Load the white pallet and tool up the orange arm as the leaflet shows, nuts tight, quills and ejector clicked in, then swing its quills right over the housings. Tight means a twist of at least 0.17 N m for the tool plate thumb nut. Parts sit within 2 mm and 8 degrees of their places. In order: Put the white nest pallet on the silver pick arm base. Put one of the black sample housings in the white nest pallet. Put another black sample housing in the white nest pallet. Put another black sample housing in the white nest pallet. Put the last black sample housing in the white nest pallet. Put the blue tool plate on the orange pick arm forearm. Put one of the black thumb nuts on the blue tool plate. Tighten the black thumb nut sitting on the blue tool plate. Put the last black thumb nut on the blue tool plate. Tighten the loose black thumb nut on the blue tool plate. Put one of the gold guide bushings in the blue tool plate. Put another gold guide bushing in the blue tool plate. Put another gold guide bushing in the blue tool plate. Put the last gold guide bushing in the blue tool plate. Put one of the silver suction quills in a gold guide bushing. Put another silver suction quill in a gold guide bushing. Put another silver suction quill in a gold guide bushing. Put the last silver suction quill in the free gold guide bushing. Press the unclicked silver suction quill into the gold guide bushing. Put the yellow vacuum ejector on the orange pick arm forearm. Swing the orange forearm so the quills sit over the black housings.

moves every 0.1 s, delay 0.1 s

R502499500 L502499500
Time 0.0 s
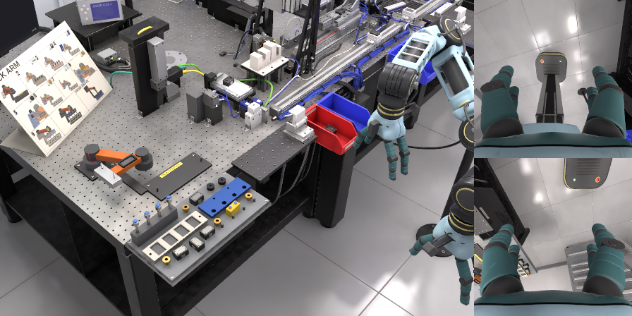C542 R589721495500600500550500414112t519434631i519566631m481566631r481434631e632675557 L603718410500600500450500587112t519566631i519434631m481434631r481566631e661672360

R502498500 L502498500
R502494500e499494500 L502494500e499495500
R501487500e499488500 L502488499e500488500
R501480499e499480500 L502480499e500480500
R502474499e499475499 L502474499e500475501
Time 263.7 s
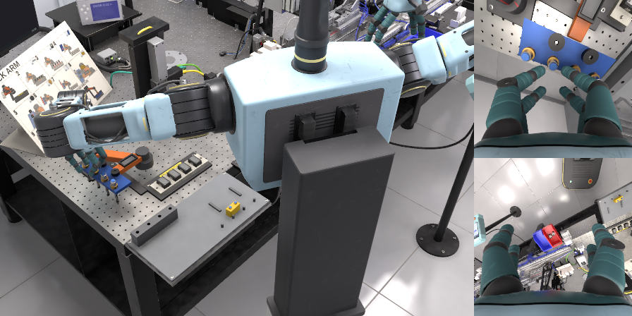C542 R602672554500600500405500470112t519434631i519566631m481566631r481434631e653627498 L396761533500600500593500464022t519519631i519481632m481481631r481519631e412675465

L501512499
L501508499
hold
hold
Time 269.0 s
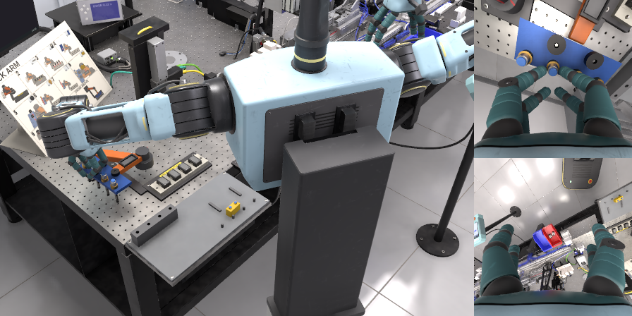C542 R602672554500600500405500470112t519434631i519566631m481566631r481434631e653627498 L396764533500600500593500464017t518516631i519483631m481488629r481511629e413676466

L520455496500503500500
L538462494500505500500m500496501r500504501
L553479492500506499500
L563497491499506499500
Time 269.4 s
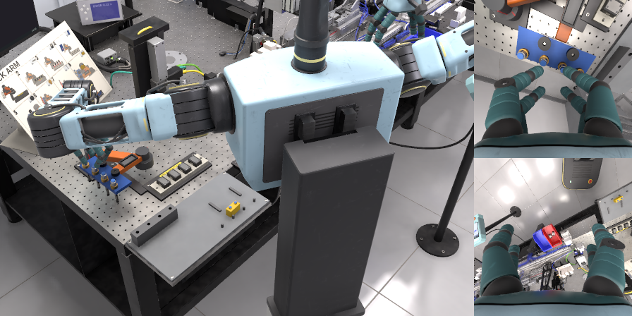C542 R601672554500600500405500470112t519434631i519566631m481566631r481434631e653627498 L403751532499600501592501461028t518522631i519478631m481479631r481521631e411671460

L567511491499506499500m500499500r500501500
L569519491499506499500
L569522491500506499500
L570522491500505499500e503513513
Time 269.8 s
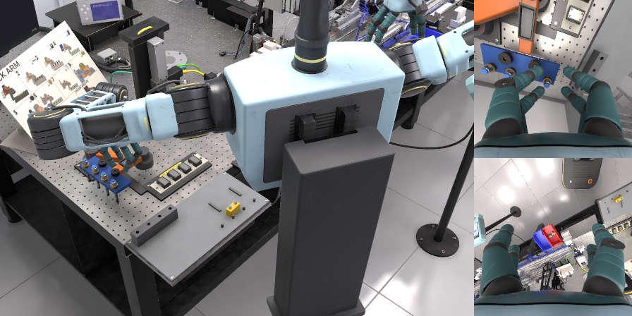C542 R602672554500600500405500470112t519434631i519566631m481566631r481434631e653627498 L425754529499600500589501454028t518522631i519478631m481478631r481522631e411671459

L569522490500505499500
L569521490500505499500
L569522490500505499500
L568522490500505499500
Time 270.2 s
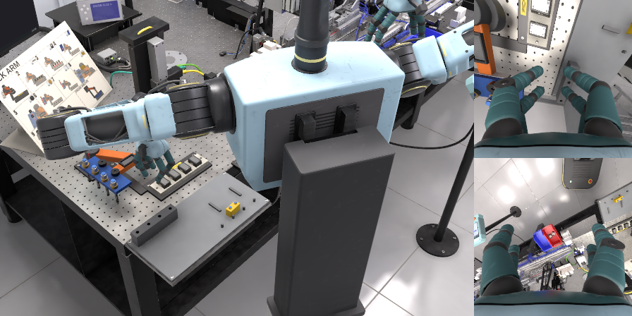C542 R602672554500600500405500470112t519434631i519566631m481566631r481434631e653627498 L447762526499600500586500450028t518522631i519478631m481478631r481522631e413676464

L568522490500506500500
L568521490501506500500
L568521490501506500500
L568521490501505499500
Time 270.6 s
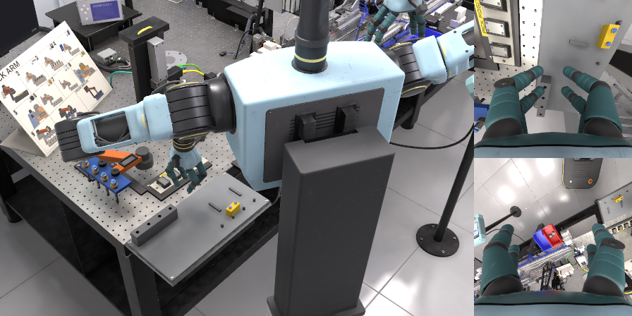C542 R602672554500600500405500470112t519434631i519566631m481566631r481434631e653627498 L469769524499600500583501444028t518522631i519478631m481478631r481522631e417686472

L567521491500505499500
L566521491500505499500
L556521492500505499500
L539521494501504499500
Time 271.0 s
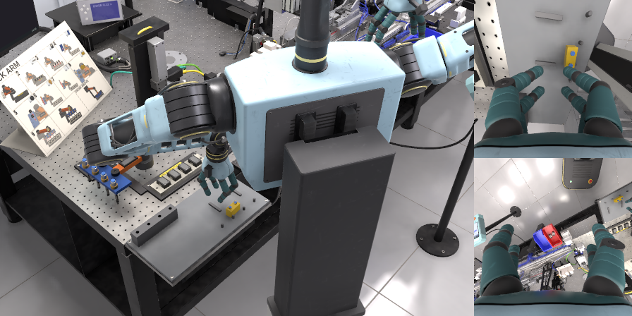C542 R602672554500600500405500470112t519434631i519566631m481566631r481434631e653627498 L490777521499600499580500439028t518522631i519478631m481478631r481522631e427697482

L522517496
hold
L503504498
hold
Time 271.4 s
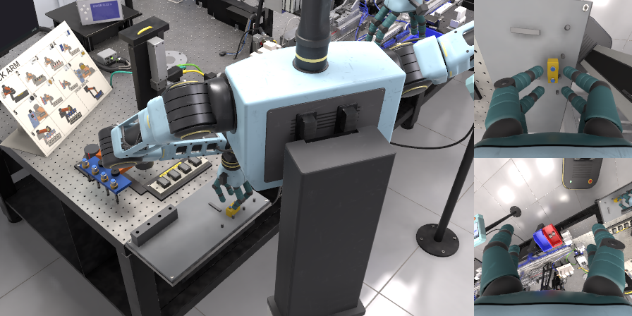C542 R602672554500600500405500470112t519434631i519566631m481566631r481434631e653627498 L498782520500600500578500437028t518522631i519478631m481478631r481522631e434703485

L500501498500500500500
L499500499
L499501499
L499508499
L500516499
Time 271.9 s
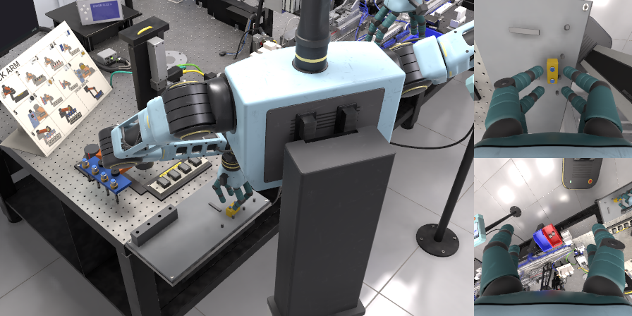C542 R602672554500600500405500470112t519434631i519566631m481566631r481434631e653627498 L498782520500600500578500437028t518522631i519478631m481478631r481522631e434703485

L500521499
L499521499
L499514499
hold
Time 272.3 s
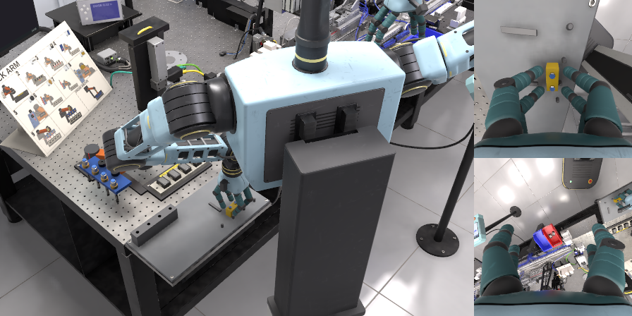C542 R602672554500600500405500470112t519434631i519566631m481566631r481434631e653627498 L498788520500600499578500437028t518522631i519478631m481478631r481522631e436705485

hold
Lt500494500i500507500m500506500r500494500
Lt500496499i500504499m500503499r500497499
Lt500492498i500514496m500513496r500487496
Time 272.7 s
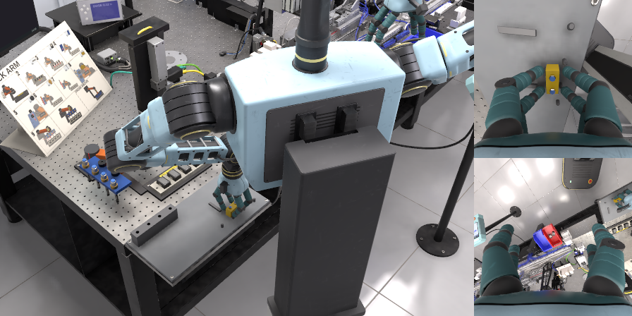C542 R602672554500600500405500470112t519434631i519566631m481566631r481434631e653627498 L498790520500600500578500437022t518519631i519481631m481480631r481520631e437706485

L500500499t500496500i500505500m500505500r500495500
Lt500501501i500500501m500499501r500501501
Lt500493498i500511496m500510497r500489497
Lt500485493i500523488m500523489r500477489
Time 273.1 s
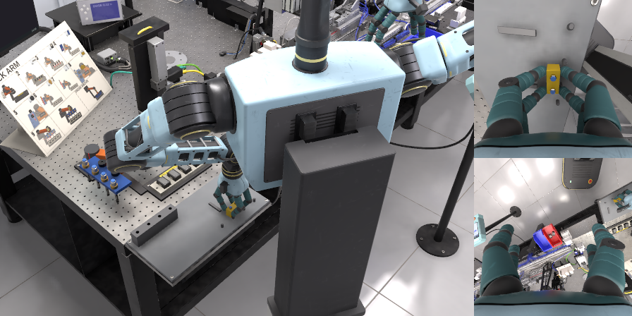C542 R602672554500600500405500470112t519434631i519566631m481566631r481434631e653627498 L498789520500600500578500437018t518517631i519483631m481483631r481517631e437706485

Lt500481490i500530483m500529484r500471484
Li500528484
Lt501482492
hold
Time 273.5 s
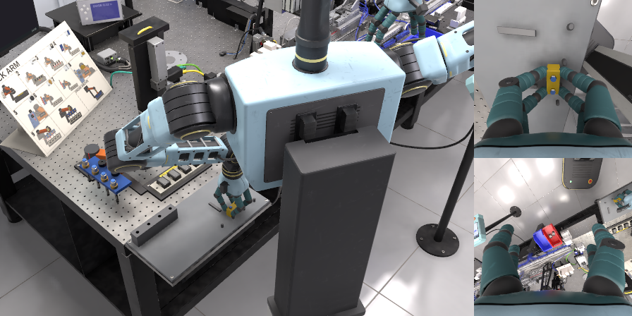C542 R602672554500600500405500470112t519434631i519566631m481566631r481434631e653627498 L498790520500600500578500437014t518515629i519486630m481485630r481515630e437706485

Lt500483492
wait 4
L498500499
hold
hold
hold
L498492499
L493483501
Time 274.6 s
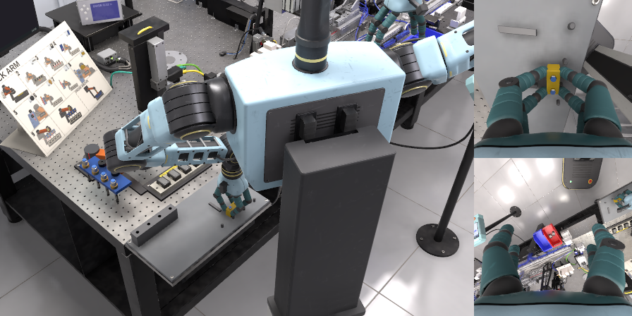C542 R602672554500600500405500470112t519434631i519566631m481566631r481434631e653627498 L498790520500600500578500437014t518515629i519486630m481485630r481515630e437706485

L478474508
L460469515
L446467521
L439467524500501501500
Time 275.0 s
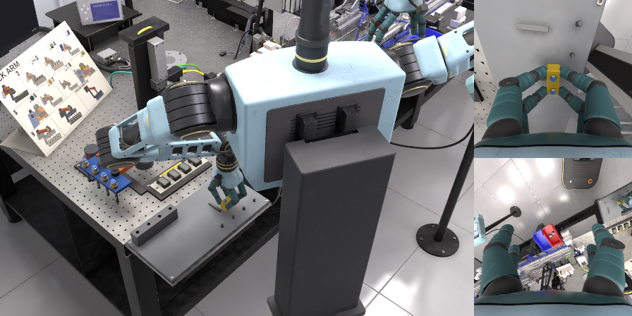C542 R602672554500600500405500470112t519434631i519566631m481566631r481434631e653627498 L493783522500600500578500437014t518515629i519486630m481485630r481515630e432701484

L437467525
L436467525
L436467525
L435468526500501501500
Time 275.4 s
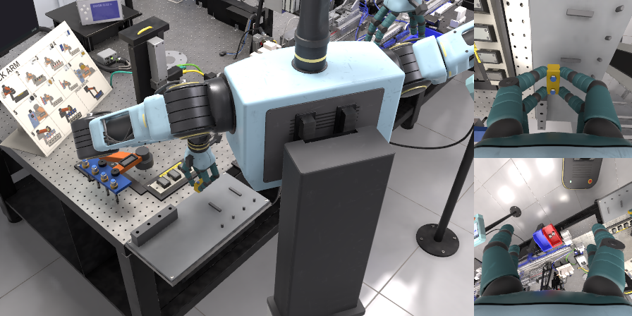C542 R602672554500600500405500470112t519434631i519566631m481566631r481434631e653627498 L473772530499600500577500437014t518515629i519486630m481485630r481515630e422691480

L435471526
L433477527
L432484527500501500500
L430491528500501500500
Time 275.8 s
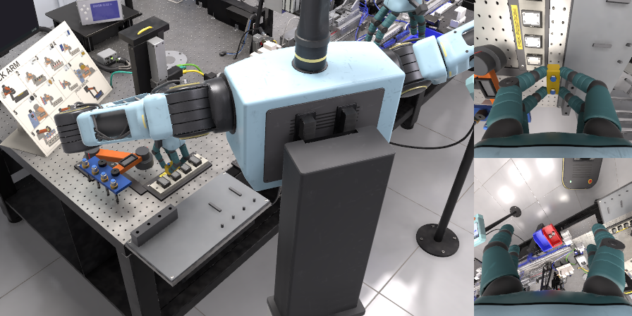C542 R602672554500600500405500470112t519434631i519566631m481566631r481434631e653627498 L452763539499600500577501436014t518515629i519486630m481485630r481515630e417682476

L431500527500502501500
L434506526
L446509521
L461508515
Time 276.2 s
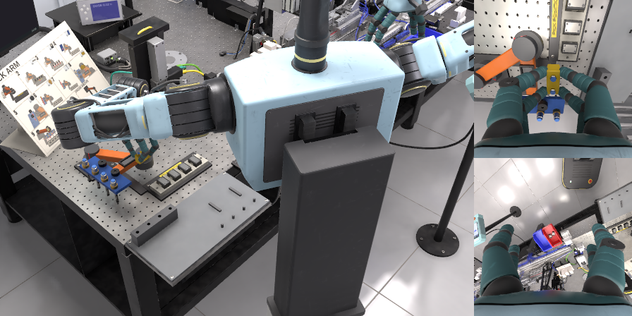C542 R602672554500600500405500470112t519434631i519566631m481566631r481434631e653627498 L429762548499600499576500435014t518515629i519486630m481485630r481515630e416680478

L477505508
hold
hold
Lt500484493
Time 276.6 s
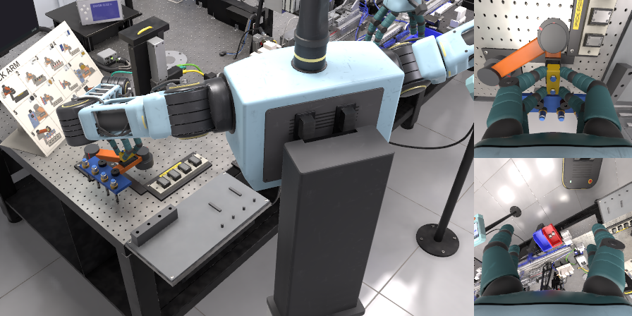C542 R602672554500600500405500470112t519434631i519566631m481566631r481434631e653627498 L419764553499600499576500434014t518515629i519486630m481485630r481515630e418681481

hold
hold
hold
hold
L501499499
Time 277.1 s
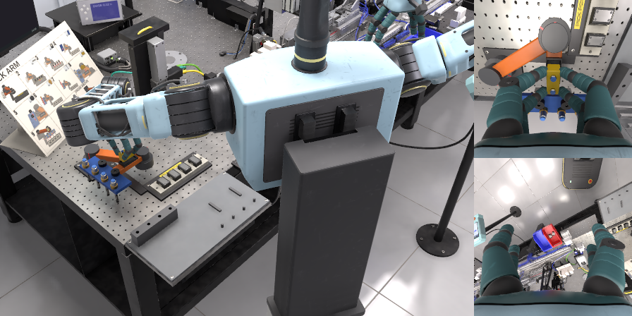C542 R602672554500600500405500470112t519434631i519566631m481566631r481434631e653627498 L419764553498600500575501434014t518515629i519486630m481485630r481515630e418681481

hold
L501499499
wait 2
L501503500
L501505500
L501506499
L500505499
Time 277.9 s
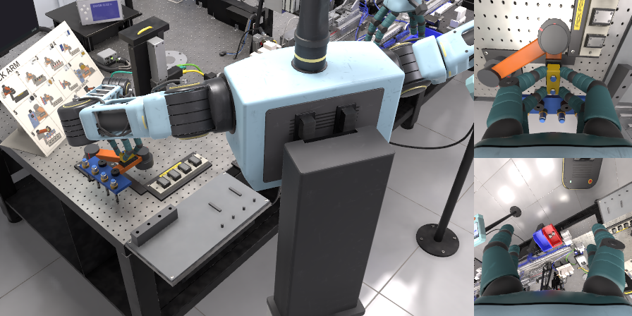C542 R602672554500600500405500470112t519434631i519566631m481566631r481434631e653627498 L419765553498600500575501434014t518515629i519486630m481485630r481515630e418682482

L500504499
L500504499
L501504499
L501504499
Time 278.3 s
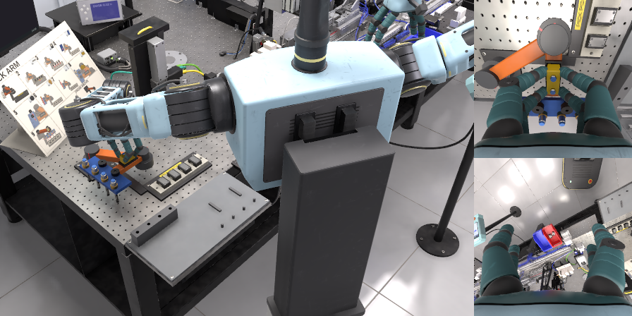C542 R602672554500600500405500470112t519434631i519566631m481566631r481434631e653627498 L419767553498600500575501434014t518515629i519486630m481485630r481515630e419682482

L500503499
hold
hold
hold
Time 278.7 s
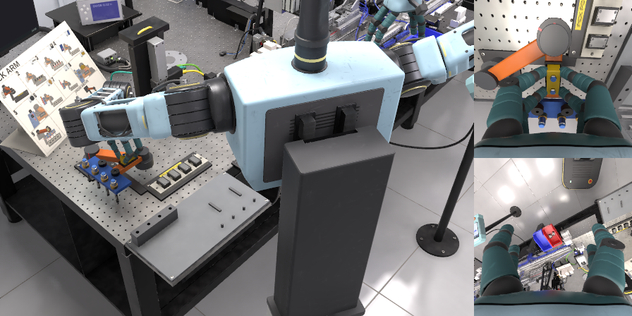C542 R602672554500600500405500470112t519434631i519566631m481566631r481434631e653627498 L419768553498600500575501434014t518515629i519486630m481485630r481515630e419683482

hold
L500504499t501475487i500539472m500539472r500461472
L500508499t501469482i500545462m500545462r500455462
L500510499t500469481i500545461m500545461r500455461
L500513499
L500514499500500500500m500545461
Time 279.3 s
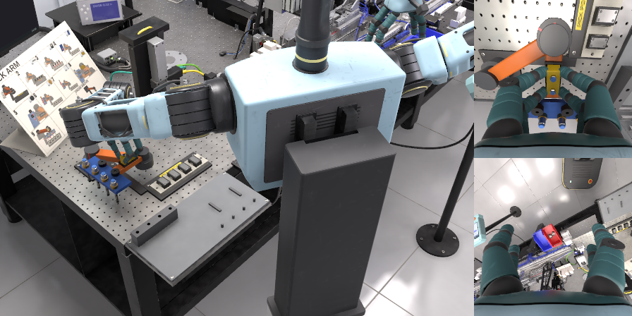C542 R602672554500600500405500470112t519434631i519566631m481566631r481434631e653627498 L419768553498600500576502434013t519515629i519486630m481486630r481514630e419683483

L500514499t500469480m500545462r500456462
hold
hold
L500508499
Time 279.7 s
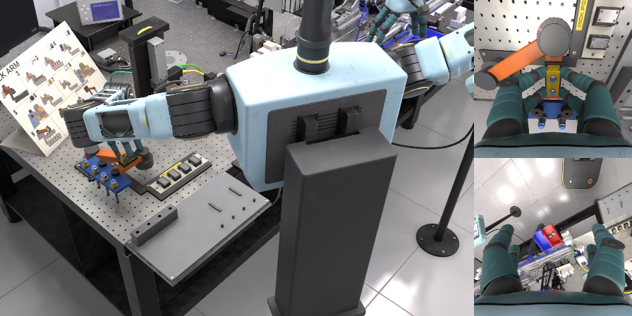C542 R602672553500600500405500470112t519434631i519566631m481566631r481434631e653627498 L419768553498600501576502435012t518515629i519486630m481485630r481514629e419683483

L500503499
L500499499
L500497499
hold
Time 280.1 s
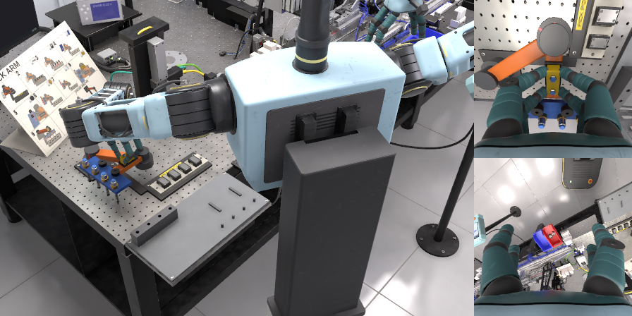C542 R602672554500600500405500470112t519434631i519566631m481566631r481434631e653627498 L419768553498600500576502435013t518515629i519486630m481485630r481514629e419683483

hold
hold
hold
hold
L501499499t500483492i500527485m500527485r500473485
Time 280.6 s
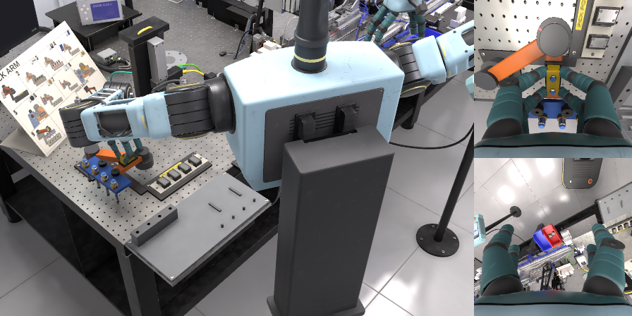C542 R602672554500600500405500470112t519434631i519566631m481566631r481434631e653627498 L419768553498600500576502435013t518515629i519486630m481485630r481514630e419683482

L501500499t500499500i500499500m500499500r500499500
L501501499t500502500i500498500m500498500r500502500
Lt500504500i500496500m500496500r500504500
L500501499
hold
L497504496i500496500m500497500r500503500
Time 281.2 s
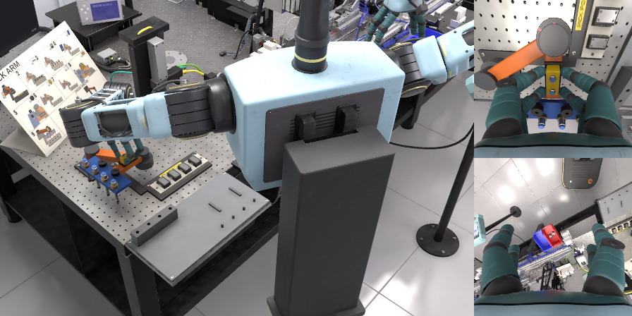C542 R602672554500600500405500470112t519434631i519566631m481566631r481434631e653627498 L419768553498600500576502434021t518519629i519482630m481481630r481518630e419683482

L495509493t500502501i500496500m500496500r500504500
L493513490500501499500t500503502i500496501m500496501r500504501
L491516488t501504502r500503501
L491516488i500498501r500502501
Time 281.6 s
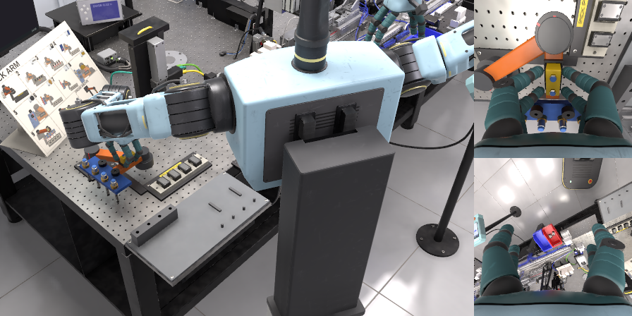C542 R602672554500600500405500470112t519434631i519566631m481566631r481434631e653627498 L418771552498600500575501434027t518521630i519478630m481478630r481522630e419684482

L492514489500500499500
L495509492i500499500
hold
hold
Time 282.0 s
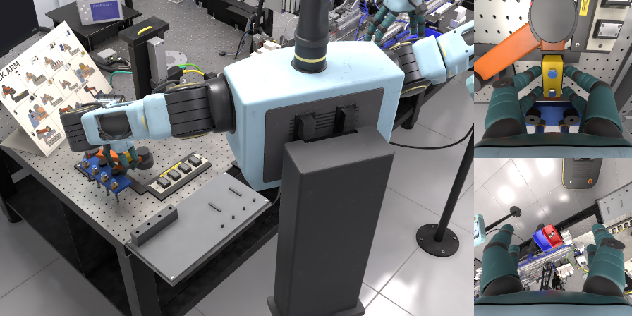C542 R602672554500600500405500470112t519434631i519566631m481566631r481434631e653627498 L415775548500600500575500434031t519524631i519476631m481476631r481523631e419685480

Lt500495500i500505500m500505500r500495500
L500500499
Lt500494500i500505500m500505500r500495500
Lt500499500i500501500m500501500r500499500
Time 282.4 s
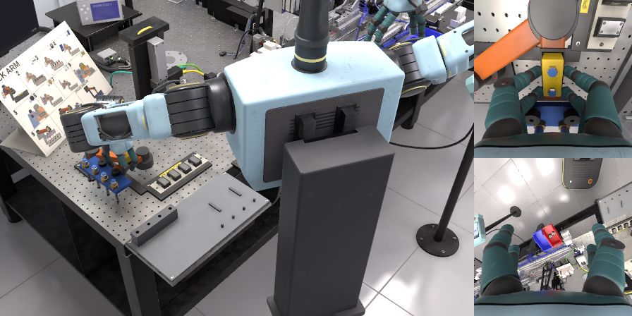C542 R602672554500600500405500470112t519434631i519566631m481566631r481434631e653627498 L415776548500600500575500434026t519520631i519478631m481478631r481521631e419685480

Lt500488495i500518493m500518493r500483493
Lt500477489i500534482m500534482r500467482
Lt500470483i500544471m500544471r500458472
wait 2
L502499500500497500500
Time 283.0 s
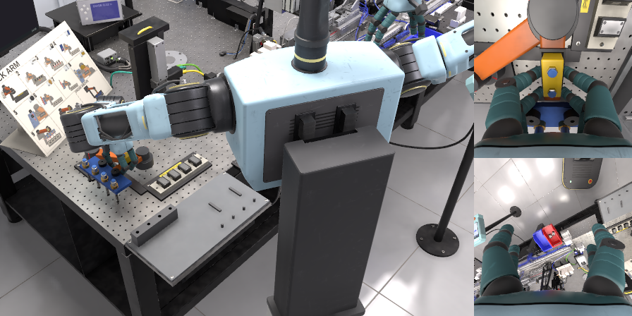C542 R602672554500600500405500470112t519434631i519566631m481566631r481434631e653627498 L415776548500600500575500434021t519518630i519480631m481480631r481518630e419685480

L504499500500493500500
L507499500500490500500
L509499500500488499500
L510499500500487499500
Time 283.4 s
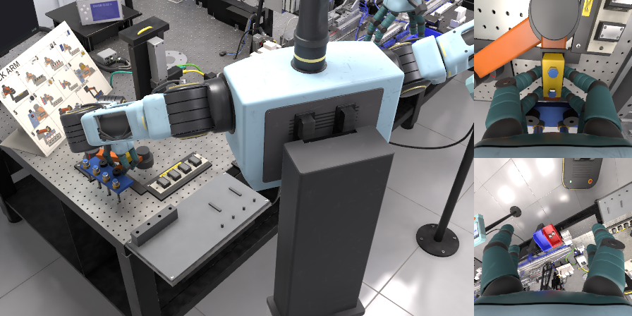C542 R601672554500600500405500470112t519434631i519566631m481566631r481434631e653627498 L416776548499600500579500439021t519518630i519481631m481480631r481517630e419685480

L511499501500485500500
L512499502500484500500
L513499502500483500500
L514499503500481500500
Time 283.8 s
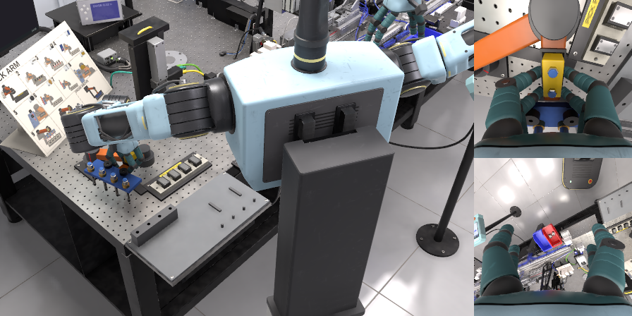C542 R601672554500600500405500470112t519434631i519566631m481566631r481434631e653627498 L419776549499600500588500452021t519518630i519481631m481480631r481517630e420686480

L515499504500479500500
L516499506501478499500
L517499507501477499500
L518499508500476500500
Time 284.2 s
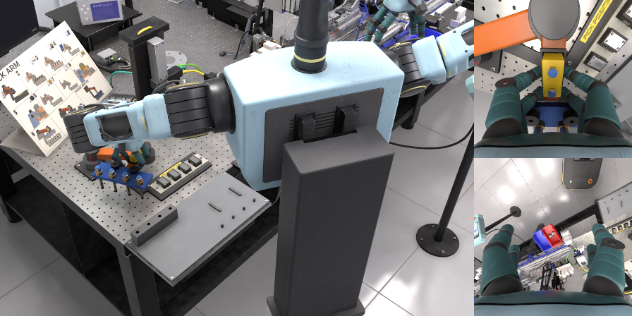C542 R601672554500600500405500470112t519434631i519566631m481566631r481434631e653627498 L424776550500600500596500472021t519518630i519481631m481480631r481517630e420687482

L519499509500475500500
L519499511500474500500
L519499512500473500500
L518499514500473500500
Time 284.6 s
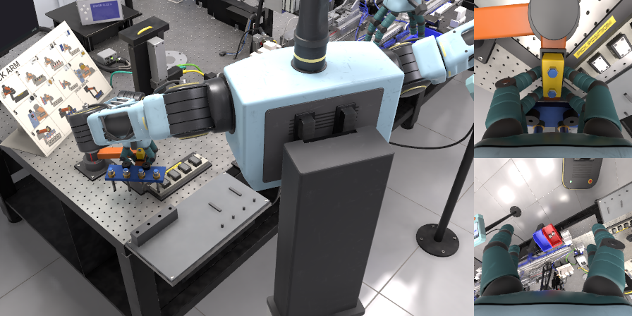C542 R601672554500600500405500470112t519434631i519566631m481566631r481434631e653627498 L429776553500600500600500499021t519518630i519481631m481480631r481517630e422688484

L518499515501474500500
L517499516501474500500
L516499517501475500500
L514499517501476500500
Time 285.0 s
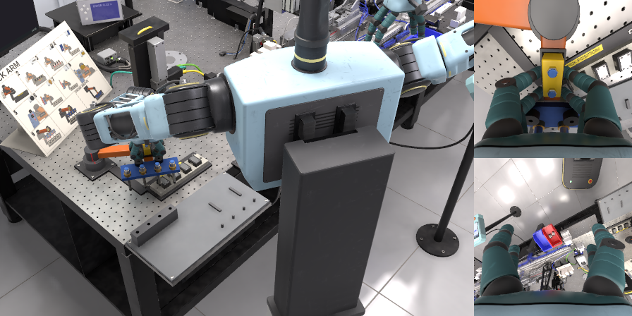C542 R602672554500600500405500470112t519434631i519566631m481566631r481434631e653627498 L434776558499600500596501527021t519518630i519481631m481480631r481517630e425690488

L513499516501478500500
L511499516500479500500
L510499515500480500500
L509499514500482500500
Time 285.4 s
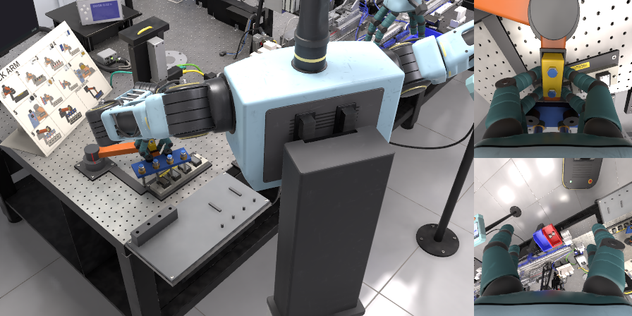C542 R602672554500600500405500470112t519434631i519566631m481566631r481434631e653627498 L438776564500600499587501549021t519518630i519481631m481480631r481517630e429692493

L508499513501484500500
L507499511501485500500
L507499510501486500500t500472485r500460473
L506499509500487500500
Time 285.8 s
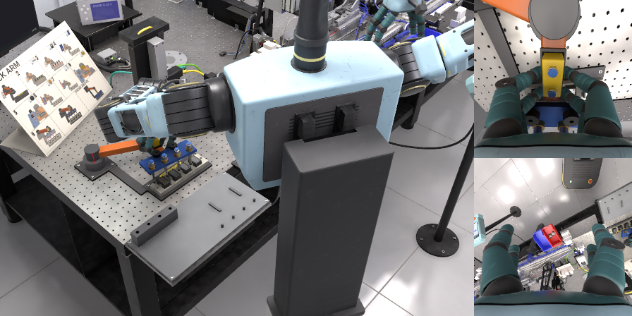C542 R601672554500600500405500470112t519434631i519566631m481566631r481434631e653627498 L440776568500600499578501562021t519518630i519481631m481480631r481517630e433692497

L505499508500488500500
L503499505
L501499502501496500500
hold
